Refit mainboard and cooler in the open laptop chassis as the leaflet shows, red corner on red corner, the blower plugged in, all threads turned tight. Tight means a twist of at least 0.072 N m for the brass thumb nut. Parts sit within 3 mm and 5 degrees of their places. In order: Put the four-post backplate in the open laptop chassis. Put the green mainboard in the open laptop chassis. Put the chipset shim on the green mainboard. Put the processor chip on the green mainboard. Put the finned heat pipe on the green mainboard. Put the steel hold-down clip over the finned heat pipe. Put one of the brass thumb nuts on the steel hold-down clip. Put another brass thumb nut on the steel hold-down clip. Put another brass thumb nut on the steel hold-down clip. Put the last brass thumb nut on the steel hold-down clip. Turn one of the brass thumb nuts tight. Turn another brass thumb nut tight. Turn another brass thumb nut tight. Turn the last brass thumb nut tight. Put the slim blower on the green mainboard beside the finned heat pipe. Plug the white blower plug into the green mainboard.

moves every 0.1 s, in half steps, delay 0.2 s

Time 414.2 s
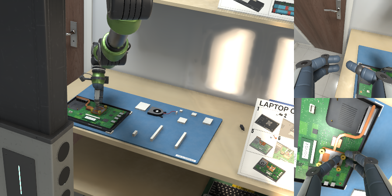C529 R461741674499600506490494599010t500486646i512513647m488513647e479652610 L397687693516568571597502476012t500515629i512486630m488486631e396678580

R503498496499354498500
R504498498499354498500
R504498498499354498500
R504498498501354497500
R502498499501354497500
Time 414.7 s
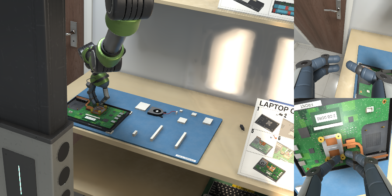C529 R461740675494600502408494539011t500485646i512513647m488513647e474656604 L398687693516568571597502476012t500515629i512486630m488486631e396678580

R502498499502354499500
R502498499502354499500
R502500499502354499500
R501500497502354499500
R500502500502358499500
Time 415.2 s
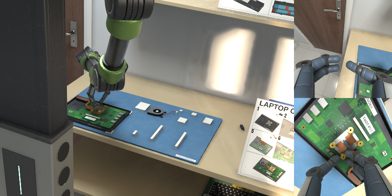C529 R461740675495600496421494439010t500485646i512513647m488513647e478667588 L398687693516568571597502476012t500515629i512486630m488486631e396678580

R500502500502366499500
R501502502503392501500
R503500501503434501500
hold
hold
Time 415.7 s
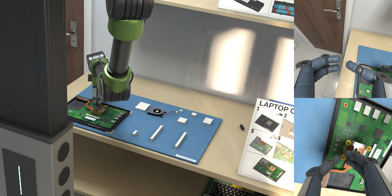C529 R460741675500600494503494400011t500485646i512513647m488513647e484672579 L398687693516568571597502476012t500515629i512486630m488486631e396678580

hold
hold
R498500496500504500500t500505500i500495500m500496500
R498502496500510500500m500495500
R499502498500512500500t500505500i500494500m500495500
R499500498500518500500t500500499i500494500m500494500
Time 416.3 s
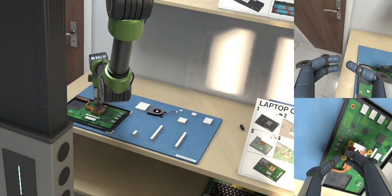C529 R460741675501600495509495401007t500487646i512511647m488512647e485672578 L398687693516568571597502476012t500515629i512486630m488486631e396678580

R501500497500550500500t500503499i500498499m500498499
R503500496500588500500t500506497i500496497m500497498
R503500496500620500500t500509497i500496497m500497498
R504500495502636499500t500508497i500496498m500496498
R503498494502642499500
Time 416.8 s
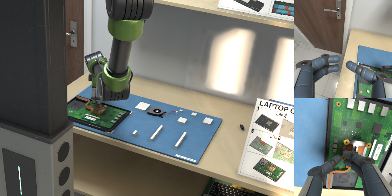C529 R460741675498600494475494403002t500488646i512508646m488508646e483672579 L398687693516568571597502476012t500515629i512486630m488486631e396678580

R503498492501646497500
R503498492499646498500
R501498493499646498500
R500498491499644498500
R498498492499646498500
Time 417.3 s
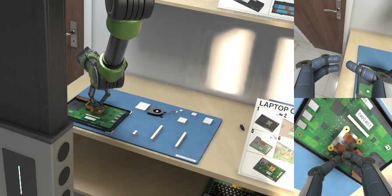C529 R461742675494600499404494472001t500489646i512508646m488507646e477666590 L398687693516568571597502476012t500515629i512486630m488486631e396678580

R498496492497646499500
R498496492498646501500
R496496493498644501500
R496496493498644501500
R495496494496644502500
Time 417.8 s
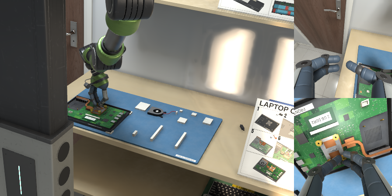C529 R461742674496600505428494569001t500489646i512508646m488507646e474654605 L398687693516568571597502476012t500515629i512486630m488486631e396678580

R495496496499646503500
R494498497499646503500
R495498498499646503500
R496498500499644503500
R496498500501644502500
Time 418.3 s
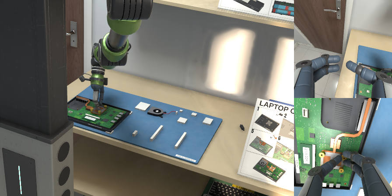C529 R460742674503600506525494597001t500489645i512508646m488507646e479652610 L398687693516568571597502476012t500515629i512486630m488486631e396678580

R498498501501644502500
R498498501501644502500
R498498501501644502500
R500498500501644502500
R502498499501646502500
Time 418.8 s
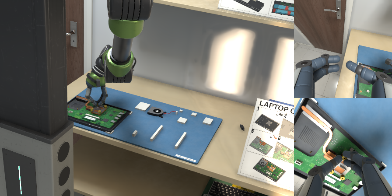C529 R460742674506600501596494527001t500490645i512508646m488508646e486663597 L398687693516568571597502476012t500515629i512486630m488486631e396678580

R503498501503644501500
R502498499503642501500
R502498499503636501500
R502498499503606501500
R502498499503564501500
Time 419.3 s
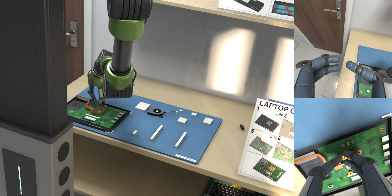C529 R460741675504600495571494430001t500490645i512508646m488508646e487671582 L397687693516568571597502476012t500515629i512486630m488486631e396678580

hold
hold
Rt500505498m500498499
Rt500504498i500497498
hold
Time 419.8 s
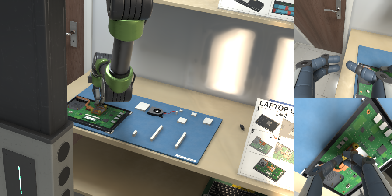C529 R460741675501600495540495408001t500490645i512508647m488508646e486672578 L398687693516568571597502476012t500515629i512486630m488486631e396678580

hold
Ri500496499
R502498495
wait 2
Rt500505498
Rt500504499i500498499m500499500
R502498495t500501499i500501499m500502500
Rt500497500i500504500m500505501
Rt500496500i500505500m500506501
Ri500505501m500506501
Rt500498500m500503500
R501498497500474500500i500501500m500501500
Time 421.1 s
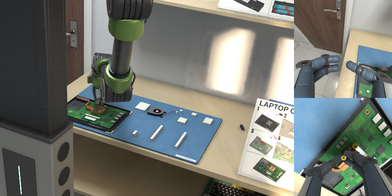C529 R460741675502600495540495409009t500486645i512512646m488512647e486672578 L398687693516568571597502476012t500515629i512486630m488486631e396678580

R500498496500434500500t500501500
R498496496500396500500t500501500
R499494498500372500500
R499492498501360502500
R499494498501356502500
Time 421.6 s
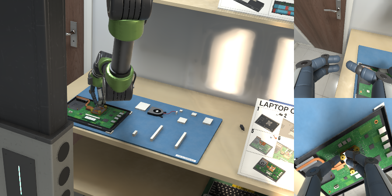C529 R460741674504600496572494430011t500485646i512514646m488514647e487672580 L398687693516568571597502476012t500515629i512486630m488486631e396678580

R498496496501354502500
R498496496501354502500
R500496496499354503500
R502496495498354501500
R502496495498354501500
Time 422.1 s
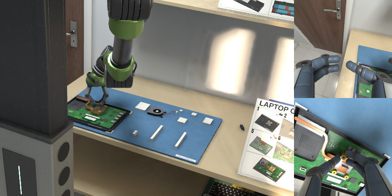C529 R460741674506600502596493527011t500486645i512514646m488514647e487665593 L398687693516568571597502476012t500515629i512486630m488486631e396678580

R502498495498354501500
R502496495498354501500
R502496495497354499500
R502496495499354498500
R503496496499354498500
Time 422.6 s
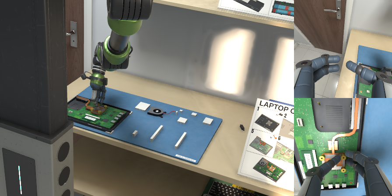C529 R460741674501600506522494597011t500486645i512514646m488514647e481654608 L398687693516568571597502476012t500515629i512486630m488486631e396678580

R503498496500354500500
R504498498499354498500
R504498498499354498500
R504498498499354498500
R504498498499354498500
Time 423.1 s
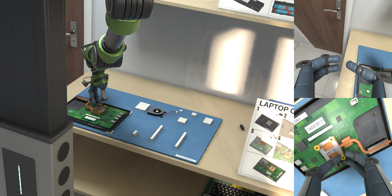C529 R461741674495600504426494567011t500486645i512514646m488514647e475653607 L397687693516568571597502476012t500515629i512486630m488486631e396678580

R502498499501354497500
R502498499502354499500
R502498499502354499500
R501500497502354499500
R501500497502354499500
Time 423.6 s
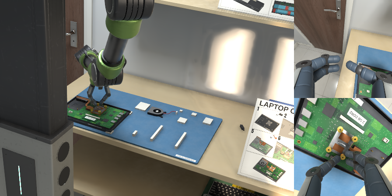C529 R461741675494600498406494467011t500486645i512514646m488514647e476664593 L398687693516568571597502476012t500515629i512486630m488486631e396678580

R499502498502356499500
R500502500503362501500
R500502500503374501500
R501502502503412501500
hold
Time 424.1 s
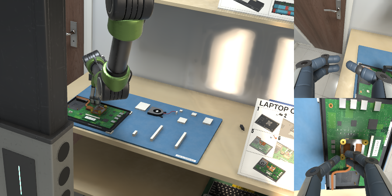C529 R460741674499600494481494402012t500485646i512514646m488514647e483671580 L398687693516568571597502476012t500515629i512486630m488486631e396678580

R502498499503484501500
hold
hold
hold
R502500499499504498500t500505500i500495500m500495500
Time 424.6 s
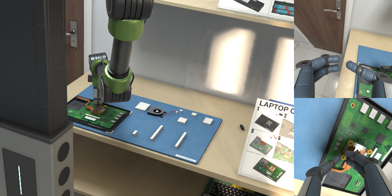C529 R460741675500600495510495401011t500485646i512514646m488514647e485672578 L397687693516568571597502476012t500515629i512486630m488486631e396678580

R500502500499508498500
R500502500499510498500t500505500m500495500
R502500499500518500500t500499500i500495500m500494500
R503500496500550500500i500500499m500494500
R504500495500588500500t500504498i500498499m500498499
R504498498500620500500t500509496i500497498m500497497
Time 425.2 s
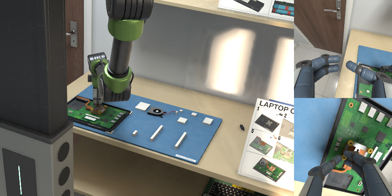C529 R460741675501600495504495400004t500489646i512510647m488509647e484672578 L398687693516568571597502476012t500515629i512486630m488486631e396678580

R504498498502636499500t500508498m500498498
R504498495502642499500t500507498
R503498494501644497500t500507498i500497499m500497499
R503498492501646497500t500507497i500496498
R501498493499646498500m500496498
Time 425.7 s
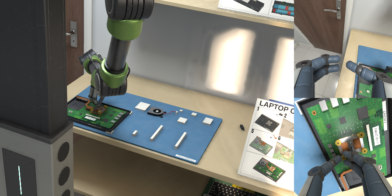C529 R461742675496600496432494427002t500489646i512509646m488507646e480669585 L398687693516569571597502476012t500515629i512486630m488486631e396678580

R500496491499646498500t500507497
R500496491499644498500i500496499m500497499
R498496492497644499500
R498496492497644499500
R496496493498644501500
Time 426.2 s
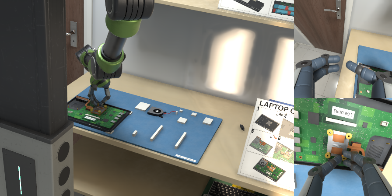C529 R461742674495600502403494524001t500489645i512509646m488507646e475659600 L398687693516568571597502476012t500515629i512486630m488486631e396678580

R496496493500644500500
R496496493500644500500
R495496496500646500500
R496496497498646501500
R495498498501644502500
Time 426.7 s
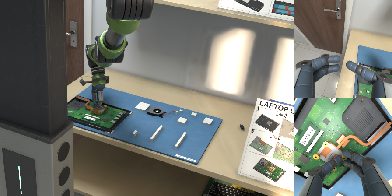C529 R461742674499600506472494596001t500490645i512509646m488507646e476650611 L398687693516568571597502476012t500515629i512486630m488486631e396678580

R496498500501644502500
R496498500501644502500
R498496501501644502500
R498498501501644502500
R498498501501644502500i500495498
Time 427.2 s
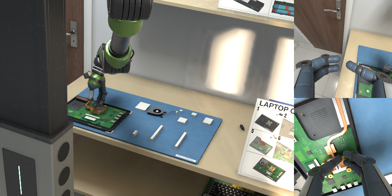C529 R460742674505600504570494571001t500490645i512509646m488507646e484658603 L398687693516568571597502476012t500515629i512486630m488486631e396678580

R501498502501644502500
R503498501501644502500
R503498501502644499500
R503498501502642499500
R502498499503636501500
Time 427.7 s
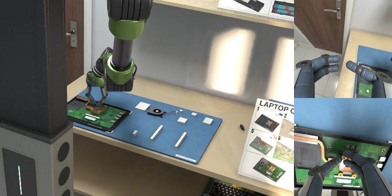C529 R460742675506600498597494475001t500490645i512509646m488507646e487668588 L397687693516568571597502476012t500515629i512486630m488486631e396678580

R502498499503606501500
R502496499504564500500
hold
R501498497502508499500t500504499m500499500
hold
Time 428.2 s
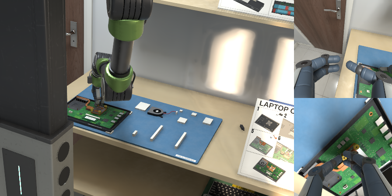C529 R460742675502600494543494410001t500490645i512509646m488507646e486672579 L398687693516568571597502476012t500515629i512486630m488486631e396678580

R501498497
Rt500503499i500497499m500499500
Rt500501500i500499500
R502498495t500499500i500501500m500501500
Rt500498500i500502500m500502500
Rt500496500i500503500m500504500
Ri500503500m500504500
Ri500503500
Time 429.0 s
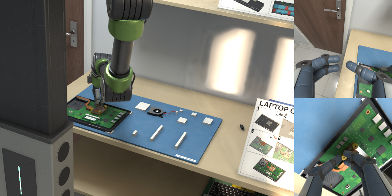C529 R460741675502600495540495409004t500488646i512510647m488508647e486672578 L398687693516568571597502476012t500515629i512486630m488486631e396678580

Ri500501500m500503500
R501498497500490500500t500500499i500501500
R501498497500456500500
R501496497500416500500
R498494496498382501500
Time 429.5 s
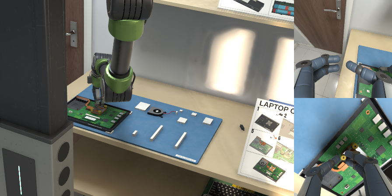C529 R460741675503600495543494410011t500485646i512513647m488513647e486672578 L398687693516568571597502476012t500515629i512486630m488486631e396678580

R499492498499366503500
R498494496499356503500
R499496498502354504500
R498496496499352503500
R500496496499354503500
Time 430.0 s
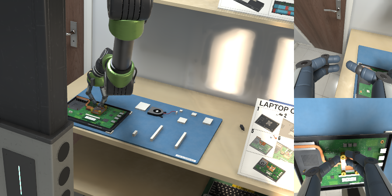C529 R460741674506600498597493475011t500485645i512513647m488513647e487669586 L398687693516568571597502476012t500515629i512486630m488486631e396678580

R500496496499354503500
R500498496498354501500
R502496495498354501500
R502496495498354501500
R502496495498354501500
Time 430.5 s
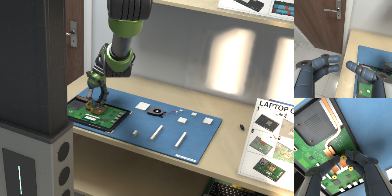C529 R460741674504600504568494573011t500485645i512513647m488513647e485659602 L398687693516568571597502476012t500515629i512486630m488486631e396678580

R503496496498354501500
R503496496497354499500
R503496496497354499500
R503498496499354498500
R503498496500354500500
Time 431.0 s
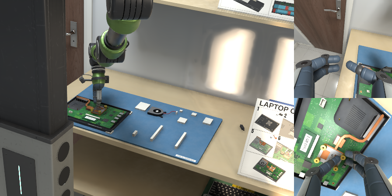C529 R461741674498600505469494595011t500485645i512513647m488513647e477650611 L397687693516568571597502476012t500515629i512486630m488486631e396678580

R504498495500354500500
R504498498499354498500
R504498498499354498500
R502498499501354497500
R502498499502354499500
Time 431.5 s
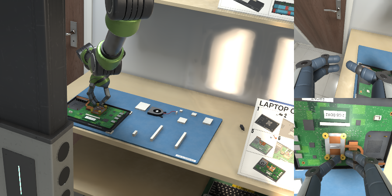C529 R461741675494600501402494519011t500485645i512513647m488513647e474658601 L398687693516568571597502476012t500515629i512486630m488486631e396678580

R502498499502354499500
R502500499500354500500
R501502497500354500500
R500502500501358502500
R500502500503366501500
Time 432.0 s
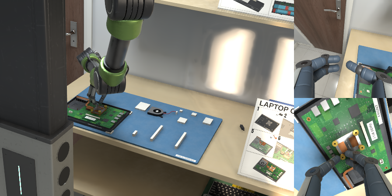C529 R460741675497600494436494424011t500485645i512513647m488513647e479668585 L398687693516568571597502476012t500515629i512486630m488486631e396678580

R500502500503392501500
R501500502504434500500t500501500
hold
R502498499
hold
